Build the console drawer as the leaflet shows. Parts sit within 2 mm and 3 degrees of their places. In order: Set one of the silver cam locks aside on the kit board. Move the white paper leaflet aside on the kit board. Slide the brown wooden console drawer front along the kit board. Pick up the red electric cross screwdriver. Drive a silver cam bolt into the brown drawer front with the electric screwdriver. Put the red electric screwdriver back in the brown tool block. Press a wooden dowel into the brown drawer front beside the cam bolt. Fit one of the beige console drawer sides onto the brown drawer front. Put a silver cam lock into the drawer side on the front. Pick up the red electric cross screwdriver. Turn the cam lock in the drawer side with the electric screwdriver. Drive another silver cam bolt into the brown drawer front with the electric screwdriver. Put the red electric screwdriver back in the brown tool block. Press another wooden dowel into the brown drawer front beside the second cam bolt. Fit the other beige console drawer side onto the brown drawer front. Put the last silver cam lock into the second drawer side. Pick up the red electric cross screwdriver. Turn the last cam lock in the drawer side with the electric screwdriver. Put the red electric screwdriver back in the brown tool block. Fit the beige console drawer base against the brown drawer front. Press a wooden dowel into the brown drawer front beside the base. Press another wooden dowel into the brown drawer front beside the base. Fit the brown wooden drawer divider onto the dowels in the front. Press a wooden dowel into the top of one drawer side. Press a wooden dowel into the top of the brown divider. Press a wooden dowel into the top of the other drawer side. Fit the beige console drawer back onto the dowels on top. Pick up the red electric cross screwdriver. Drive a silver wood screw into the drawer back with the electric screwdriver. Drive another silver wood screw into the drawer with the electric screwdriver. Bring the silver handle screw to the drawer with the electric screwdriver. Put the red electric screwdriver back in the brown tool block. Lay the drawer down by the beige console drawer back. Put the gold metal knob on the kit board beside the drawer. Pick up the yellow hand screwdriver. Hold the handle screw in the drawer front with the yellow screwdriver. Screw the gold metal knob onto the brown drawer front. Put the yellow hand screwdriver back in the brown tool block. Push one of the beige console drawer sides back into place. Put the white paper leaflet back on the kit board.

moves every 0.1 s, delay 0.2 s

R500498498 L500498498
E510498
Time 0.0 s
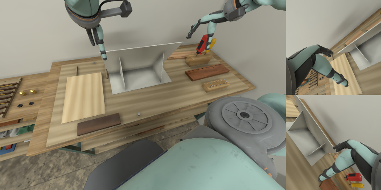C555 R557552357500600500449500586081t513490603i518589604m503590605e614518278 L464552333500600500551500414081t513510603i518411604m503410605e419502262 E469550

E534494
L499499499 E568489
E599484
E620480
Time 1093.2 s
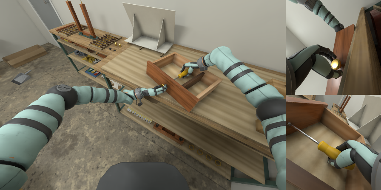C553 R561609370482597487444500583000t512534603i517543603m504541603e603572287 L524603343582501558463578551039t512487604i520435605m505435605e428578300 E500542

L499498498458499468500e509527487
L499499498457499468500
L499498498457500469500
L499498499458500469500e504513492
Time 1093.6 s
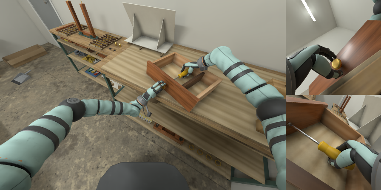C553 R561609370482598487444500583000t512534603i517545604m504541603e603572287 L524603343582500558501600498039t512487604i520435605m505435605e430587296 E500542

L499498499458499469500
L499499498458499469500t500497500i500503500m501502500e503507495
L499498498458500470500t500495500i500508500m501505500
L499499499459500471500t500495500i500505500m500505500
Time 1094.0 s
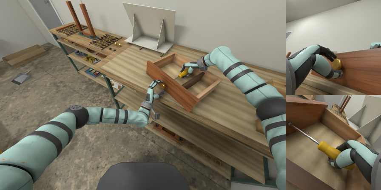C553 R561609370482597487444500583000t512534603i517545604m504541603e603572287 L524603343581500558543567440039t512487604i520435605m505435605e431594293 E500542

L500499499469500478500t500496500i500505500m500505500
L500498499481500487500t500496500i500504500m500505500
L499498499491499494500t500501500i500501500m500499500
Lt501494499i499503499m500502499
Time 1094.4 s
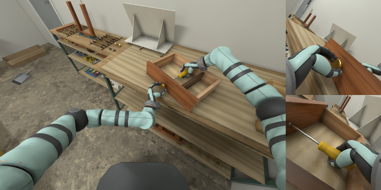C553 R561609370482597487444500583000t512534603i517545604m504541603e602572287 L524604343581500558558503419029t512482604i520441605m505440605e431596291 E500542

Lt502486497i499506498m500505498
Lt502481495i499508497m499508497
L499498499504500502500i499508498
L498498499519500513500t502482495i499510498m500507498e502496503
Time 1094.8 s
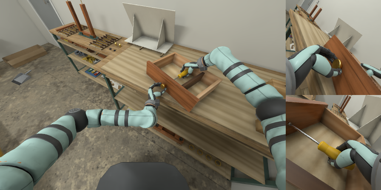C553 R561609370482597487444500583000t512534603i517545604m504541603e602572287 L524604343581500559559493419025t512481604i520442605m506443604e431596291 E500542

L498498499536500526500m500507498
L498498499543500531500
L499498499544501532500t503482495e501494505
L499498499544501532500
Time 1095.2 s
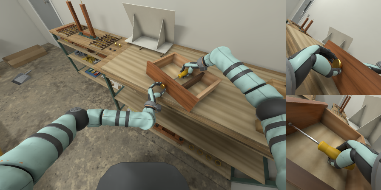C553 R561609370482598487444500583000t512534603i517545604m504541603e602572287 L524603343581500559555537425024t512480604i520443605m505444604e432595292 E500542

L499499498545500532500e500488508
L499499498544500531500
Rt504513495i500489495 L499498498544501531500
L499499498544501532500e497477512
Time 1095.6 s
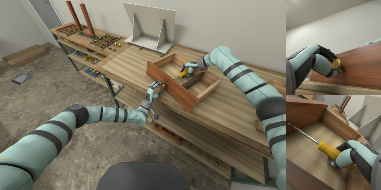C553 R561609370482598487444500583000t512534603i517545604m504541603e603572287 L524603343581500559526590464024t512479604i520442605m505444604e432591294 E500542

L499499498544500532500
L499499498544500532500
L499499498543500532500e494465513
L499499498543500532500
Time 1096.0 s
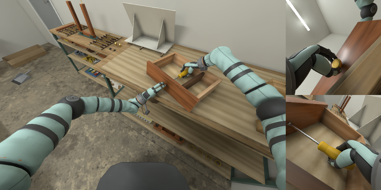C553 R561609370482598487444500583000t512534603i517543603m504541603e603572287 L524603343581499558479593530024t512479604i520442606m505443605e430582299 E500542

L499499499544501533500
L499500499544500533500
L499500499543500532500e496458506
L499499499543500532500
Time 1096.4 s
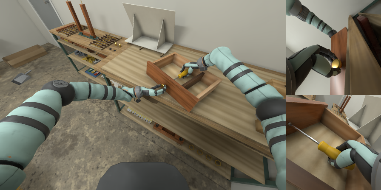C553 R561609370482597487444500583000t512534603i517543603m504541603e603572287 L524603343581499558446535576024t511478604i520442606m505443605e426566304 E500542

L499499499540500530500t504488497i499509498m500507498
L498499499525500519500t501496499i500503499m500502499
L498499499508499507500t500501500i500499500m500499500
Li500498500
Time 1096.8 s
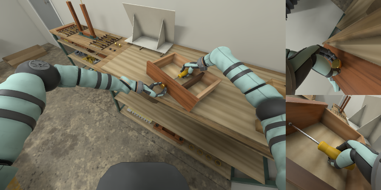C553 R561609370482597487444500583000t512534603i517543603m504541603e602572287 L524603343582500558448457574024t510479604i520442606m505443605e423550306 E500542

L499499499499500500500t501501500i500498500m500498500
Lt501502500i500497500m500498500
Lt501503500i500497500m500498500
Lm500498500
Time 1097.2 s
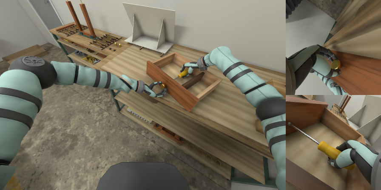C553 R561609370482597487444500583000t512534603i517543603m504541603e603572287 L524604343581501558451448570029t510481604i520440606m505439605e423548305 E500542

L499498497497500497500t500503500i500497500m500498500
L499498498482499487500t501503500i500497500m500497500
L499498499466499476500t502503501e507524501
L499499499459500470500m501498500
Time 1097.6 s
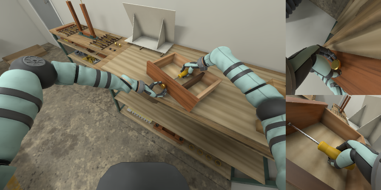C553 R561609370482598487444500583000t512534603i517543603m504541603e603572287 L524603343581500558448454572034t510484604i520437606m505437605e423550305 E500542

L499499498457500468500
L499498498457500468500t501500500e510542494
L498498498458500469500
L499498498457500468500
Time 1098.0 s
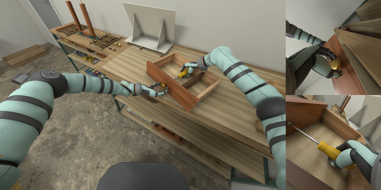C553 R561609370482598487444500583000t512534603i517543603m504541603e603572287 L524603343581501558444528578039t512486605i520435606m506435605e426566304 E500542

L499499498457499468500e512538488
L499499498457499469500
L499499498457499469500
L499499498458499468500e508527488
